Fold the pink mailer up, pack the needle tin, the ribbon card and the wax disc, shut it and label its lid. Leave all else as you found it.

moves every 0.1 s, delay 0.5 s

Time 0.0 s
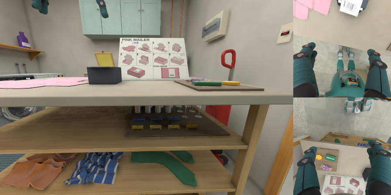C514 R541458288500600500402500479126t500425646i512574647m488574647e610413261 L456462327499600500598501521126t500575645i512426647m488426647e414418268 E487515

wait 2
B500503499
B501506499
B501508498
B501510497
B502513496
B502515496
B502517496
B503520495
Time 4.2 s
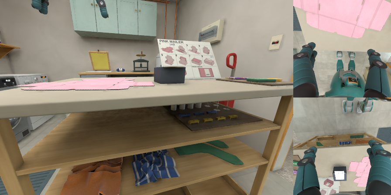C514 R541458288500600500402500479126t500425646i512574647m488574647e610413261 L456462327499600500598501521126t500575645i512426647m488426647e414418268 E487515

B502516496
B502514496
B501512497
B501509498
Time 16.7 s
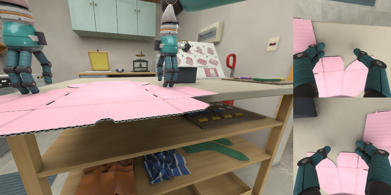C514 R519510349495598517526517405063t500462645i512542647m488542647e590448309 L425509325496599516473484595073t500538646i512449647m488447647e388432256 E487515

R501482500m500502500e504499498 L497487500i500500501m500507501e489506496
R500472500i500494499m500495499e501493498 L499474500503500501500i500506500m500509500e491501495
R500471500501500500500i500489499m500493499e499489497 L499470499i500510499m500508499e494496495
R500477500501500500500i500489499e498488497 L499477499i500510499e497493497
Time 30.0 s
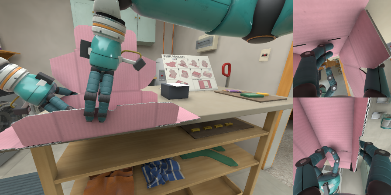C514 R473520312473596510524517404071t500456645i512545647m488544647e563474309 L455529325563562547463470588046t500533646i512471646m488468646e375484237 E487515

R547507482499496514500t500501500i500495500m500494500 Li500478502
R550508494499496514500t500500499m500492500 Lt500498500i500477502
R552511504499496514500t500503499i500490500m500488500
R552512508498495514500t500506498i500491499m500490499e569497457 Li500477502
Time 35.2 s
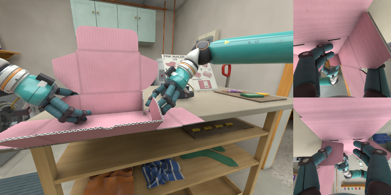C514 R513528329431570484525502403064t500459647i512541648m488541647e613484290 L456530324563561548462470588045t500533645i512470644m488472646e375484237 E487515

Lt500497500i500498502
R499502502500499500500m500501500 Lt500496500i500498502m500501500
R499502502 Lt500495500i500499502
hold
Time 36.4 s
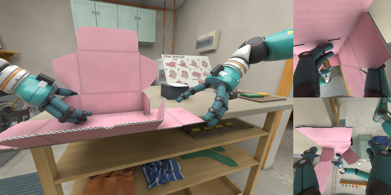C514 R537528322428569489523508403126t500427645i512572647m488572646e629477274 L456530324563562548462470588046t500534645i512470645m488471647e375484237 E487515

R507502496500501500500 Lt500496500i500499502
R524504483502501501500
R537505473503501502500
R540505470503501502500 Lt500497500i500498502
R532504476 Lm500499500
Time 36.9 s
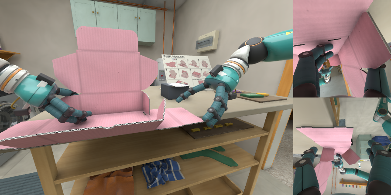C514 R537528322428569489523508403126t500427645i512572647m488572646e629477275 L456530324563562548462470588048t500535645i512470645m488470647e375484237 E487515

R515502490 Lt500498500
R503501500500500500500 Li500497502
R499501502
hold
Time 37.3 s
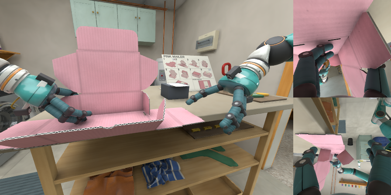C514 R549529314427568492521511403126t500427645i512572647m488572647e637464261 L456530324563562548462470588047t500534645i512470645m488471647e375484237 E487515

Lt500497500i500498502
R500510500
R501528496 L496518500
R501537495 L496518500501500503500
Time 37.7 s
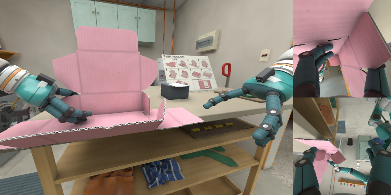C514 R555530309427568494520513403126t500427645i512572647m488572647e637458257 L456530324563561548462470588047t500535645i512470645m488470647e375484237 E487515

R500532498e501519504 L496518499504500504500
R491520498e499513507 L496518499506500504500
R472506495 L495517499506500504500
R466491494500500498500 L495516500505499504500
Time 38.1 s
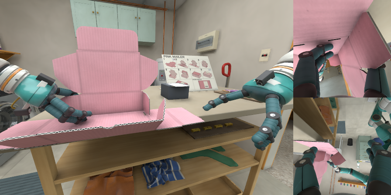C514 R556535308427568493520513403126t500427645i512572647m488572647e638461258 L456530324563561548462470588047t500535645i512470645m488470647e375484237 E487515

R479474501501500496500 L495516501504499504500t500498500
R491464510502501494500 Li500495503
R489465519503502494500 L494517502t500498500m500499500
R482471523505502495500
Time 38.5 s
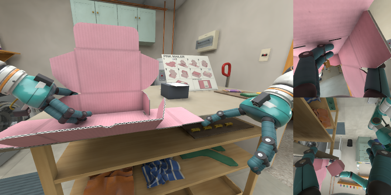C514 R550543305426567493520513403126t500427645i512572647m488572647e637468261 L456529324562559552463464586046t500534645i512473644m488470647e374484235 E487515

R476475524506502495500 Lm500500499
R471478517507503494500 Lt500495499i500496503m500501500
R466480504509504493500t500500501 Lt500493499i500497503m500502500
R463483495510504493500 Lt500492499i500498502m500503500
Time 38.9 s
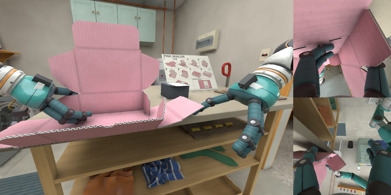C514 R543530309432573497520514403126t500427645i512572647m488572647e635463263 L456529323562558553463462585047t500536646i512473644m488470647e374484235 E487515

R461489492510504492500 Lt500495499i500497502m500502500
R459496492510504492500 Lt500496499i500496502m500500499
R458503492510504492500t500501500 Lt500497499m500498500
R462505492508505494500t500502500 Lt500498500i500495503
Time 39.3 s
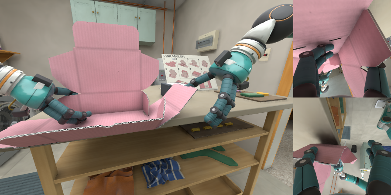C514 R531520315439579508517524404126t500427645i512572647m488572647e631466272 L456529323562558553463462585046t500535646i512473644m488470646e374484235 E487515

R471501495505507496500 Lt500496500
R478499496502509495500t500502500e465506525 Lt500492500i500492505m500501500
R481499497501510495500e463503523 Lt500490499i500492505m500503500
R480500498501510493500t500502501 Lt500489499
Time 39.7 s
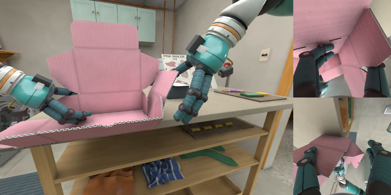C514 R515517311450583525514536408126t500425645i512572647m488572647e618473287 L455529324561558554462462584045t500536645i512475643m488471646e373483234 E487515

R479501499500510492500 Lt500490499
R478502500499511491500 L504518499501501505500t500492500i500489505m500500499
R483500501499512492500t500499500 L501514499t500496500i500488504m500498500
R486499500499513494500t500498499 Lt500498500i500487504
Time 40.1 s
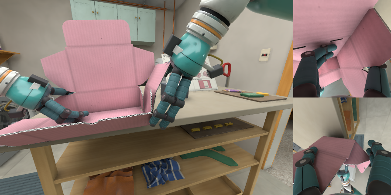C514 R507517309458582538496541409126t500427645i512572647m488572646e607478295 L454529324562557554461462584044t500537645i512480641m488472646e373484233 E487514

R487500501498513495500t500497499 Lm500497501
R486500501497512495500e465493509 Lt500498500i500486504
R485500501496512496500e467486508 Lt500498500
R484500501496512496500m500498501e469482506 Lt500498500m500499500
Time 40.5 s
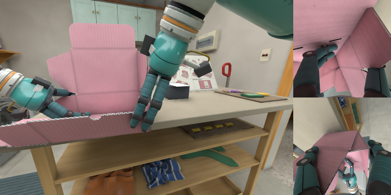C514 R501518309471585543484540410126t500430647i512572647m488573646e589479304 L455530324561558554463460584040t500534645i512481642m488472646e374484234 E487515

R483502502495512495500e468481504 Lt500498500m500499500
R482502503493513495500e469480503
R483502503493512496500m500497501e470482501
R485501503495509497500e477486500 Li500485505
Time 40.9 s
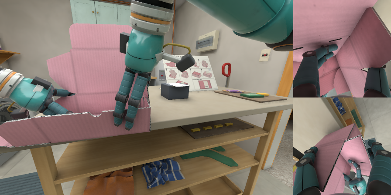C514 R496517309484588545467539414126t500426645i512572647m488573646e575476308 L455530324561558555463460584042t500535645i512482642m488470647e374484234 E487514

R490501502497504498500t500506502m500496501e487492500 L501513499
Rt500508503m500495502
Rt500510504
Rt500512504m500494502 Lm500499500
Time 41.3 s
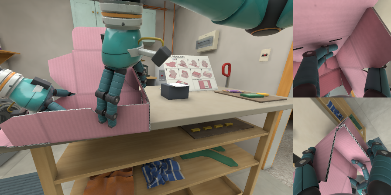C514 R490517309497591541452535419126t500422643i512572647m488574646e563468309 L455530324561558555463460584044t500536645i512482642m488469647e374484234 E487515

Rt500513505 L501514499
Rt500514505m500493502 L501516499
Rt500515505m500493503 L501518500497500502500
R495502502t500516505m500492503 L500519501492500501500t500496500m500501500
Rt500517506 L500520502488500499500i500485505
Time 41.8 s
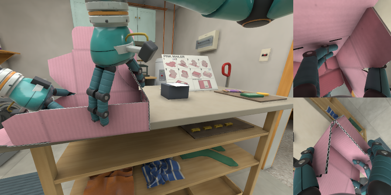C514 R489517309501592539449534421126t500421643i512572647m488574646e560466309 L455530324561558554463460584044t500536645i512482642m488469647e374484234 E487515

Rt500517505m500491503 L500521502486501498500
Rt500516505m500490503 L501521501488501498500
Rt500516505
Rt500516505m500489504 Lt500498500
Rt500517505m500489504
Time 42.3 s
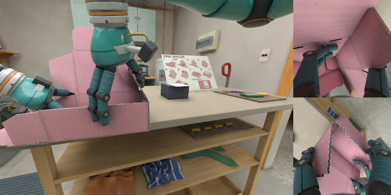C514 R489517309501592539449534421126t500424644i512572647m488575646e559466309 L454530325561561551463465586044t500537645i512481642m488469647e375484237 E487515

Rm500488504 Li500485505m500499500
Rt500517505
Rt500517505m500487504 Lt500499500
Rt500517505
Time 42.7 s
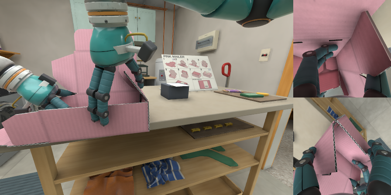C514 R489517309501592539450535421126t500425645i512572647m488575646e559466309 L454531325562565543463476590042t500535645i512482641m488469647e376484239 E487515

Rm500486504
hold
Rm500486504
Rt500516504m500486504
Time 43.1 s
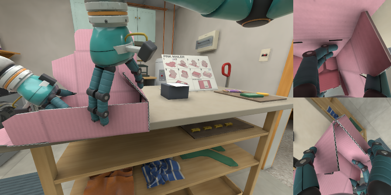C514 R489516309501592539450535421126t500426645i512572647m488574646e559466309 L454531325562565543463476590042t500535645i512482641m488469647e376484239 E487515

Rm500486504
hold
R492502501498502501500m500486504
R482502497497506501500t500514503m500486504e482491498 L500520498
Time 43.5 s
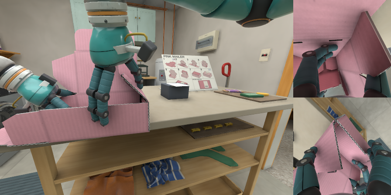C514 R489517309501592539450535421126t500427646i512572647m488573646e559466309 L454531325562565543463476590043t500535645i512482641m488469647e376484239 E487515

R477502496495507500500t500513503e475487497
R481504499493506499500t500509502
R487507502491505499500t500504501m500495501 L500520498
R490506504490505498500t500500501m500498501
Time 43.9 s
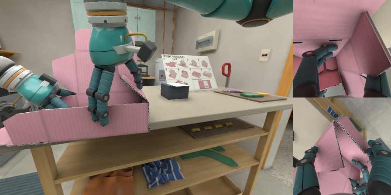C514 R488517309501592540450535421126t500429646i512572647m488572646e558466309 L454531325562566543463476590043t500535645i512482641m488469647e376484239 E487515

R492506504492504499500t500498500m500500501
R495505504496503500500t500497499m500501500
Rt500497499m500502500
Rt500497499m500502499
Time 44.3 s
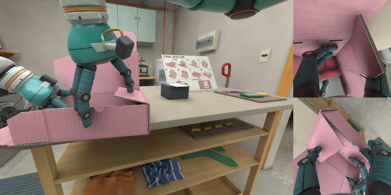C514 R481517307506594533444531423113t500438648i512572647m488564649e549463308 L455531326562565543463476590043t500535645i512482641m488469647e376484239 E487515

Rt500496499m500503499
Rt500495498m500503499
Rt500495498m500503499
Rt500495498m500503499
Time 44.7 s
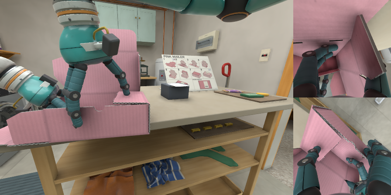C514 R479518306509596526441526423119t500433648i512572647m488566649e547464308 L455531325562565543463476590042t500535645i512482641m488469647e376484239 E487515

Rm500502499
hold
hold
R497506502493502500500t500501501
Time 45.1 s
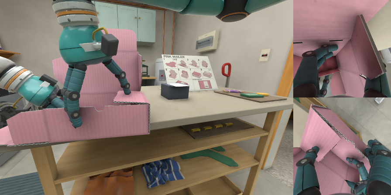C514 R479518307509596526441526423125t500429646i512572647m488570648e547464308 L455531325562565543463476590042t500535645i512482641m488469647e376484239 E487515

R494509502486505500500
R493510501484506500500t500503501
R494510501484505500500m500499500
R499510503484503501500t500504502
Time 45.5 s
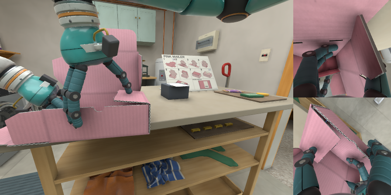C514 R479518307509596525441525423126t500425645i512572647m488573646e547464308 L455531325562565543463476590042t500535645i512482641m488469647e376484239 E487515

R504510505485501502500t500504502
R507511506485500503500m500498501
R508511506485500503500
R513512506490500502500t500503501m500494503
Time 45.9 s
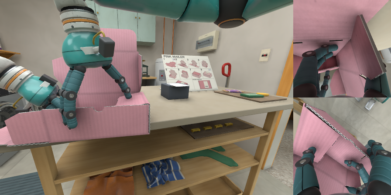C514 R477521306511599507436512424126t500424644i512572647m488573646e545469307 L455531325562565543463476590042t500535645i512482641m488469647e376484239 E487515

R518513507495501501500t500501500m500492503
R517511507m500490504
R514508507t500499499m500487505
R513506506499502499500t500496499m500486506
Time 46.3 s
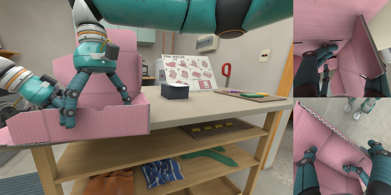C514 R478524306508598484436493424126t500427646i512572647m488577644e548474308 L455531325563565543463476590042t500535645i512482641m488469647e376484239 E487515

R515503506t500494498m500485506
R515500506t500492498m500484506
R513498505t500490497
R508496504t500487496m500487504
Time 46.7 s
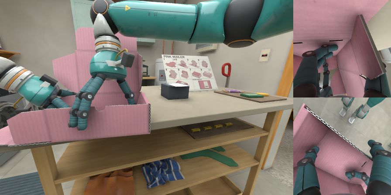C514 R483527307505598478437486423126t500432647i512572647m488579643e554476309 L455531326563565543463476590042t500535645i512482641m488469647e376485239 E487515

R506495504t500485495
R505497504t500485494m500495502
Rt500484494m500499501
R504501504t500484493m500502500
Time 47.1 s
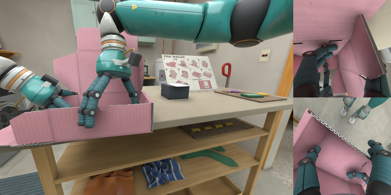C514 R486526307505598479439486422119t500435648i512572647m488572647e557476309 L456531326563564543463476590042t500535645i512482641m488469647e377485240 E487515

Rm500503499
R505501504500501498500t500492496i500497500m500506498
R506503504501495498500t500500499i500496501m500503499 L495521497497500502500
R507505504502490498500t500508502i500491503m500496501e500494500 L495522497
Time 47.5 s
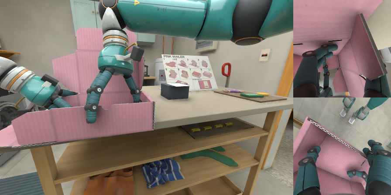C514 R486524307505597478438485423117t500433648i512572647m488563649e557475309 L456531326563564544462476590042t500535645i512482641m488469647e376485239 E487515

R505506505502488499500t500516502i500485503m500487502e500494500
R504507506502487499500t500515502i500486503m500487502e499497500
R503507505502485500500t500515501i500487502m500487501
R504505505502483500500t500512500i500490501m500488501
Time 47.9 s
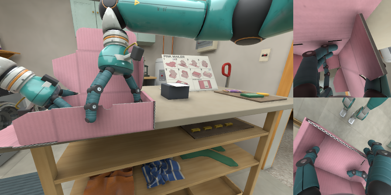C514 R487524308505597478439485422119t500433647i512570647m488567648e557475309 L456531326563564544462476589042t500535645i512482641m488469647e377485239 E487515

R505505505501482500500t500510499i500490500m500488500
R506505506501480500500t500509498i500490499m500490499
R508506507502478501500t500508497i500491498m500491498
R510506509502477501500t500506497i500493497m500492498
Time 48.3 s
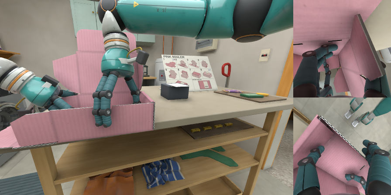C514 R489526309510598483456489411091t500449649i512556650m488558650e557473309 L456532326563564543462477590042t500535645i512482641m488469647e376485240 E487515

R511505510501475501500t500510496i500487496m500486496
R510504510501476501500i500488497m500486497
R506503508501486501500t500504499i500491498m500488498
R502502505500496500500i500494499m500492499
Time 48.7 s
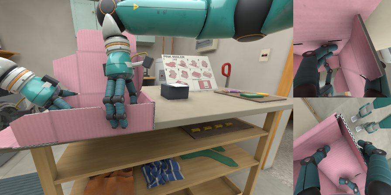C514 R492528311514598489484491402065t500463648i512545650m488545650e558473309 L456532326563564543462477590042t500535645i512482641m488469647e376485240 E487515

R504503504
R507504504t500498501i500497500m500496500
R508501504i500498500
R508497504t500498501i500499500m500498500
